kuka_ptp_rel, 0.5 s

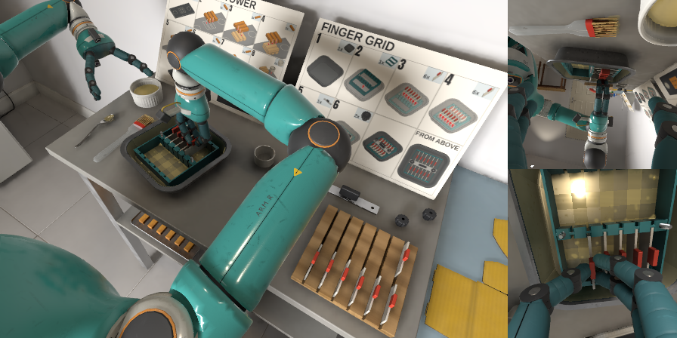R joints 126 54 -75 95 102 -91 8, 528 -63 63, 3 6 -100, 47 88 7, 1, tips 0 -9 145, 12 9 147, -12 9 147. L joints 119 50 -84 28 -21 112 -7, 604 164 123, -41 -77 -49, 90 -44 -6, 126, tips 0 75 146, 12 -73 146, -12 -73 146. Torso joints 341. Camera 68 -328 594, 61 15 -78, 29 -96 4

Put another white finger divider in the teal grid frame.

R: PTP_REL {A1 0.35, A2 0.00, A3 0.24, A4 -0.25, A5 0.30, A6 -0.45, A7 -0.08}
R: GRIP(10.9)
R: SET_thumb({thumb_x 0.0, thumb_y -12.8, thumb_z 3.4})
R: SET_index({index_x 0.0, index_y 12.0, index_z 3.6})
R: SET_middle({middle_x 0.0, middle_y 13.0, middle_z 3.7})
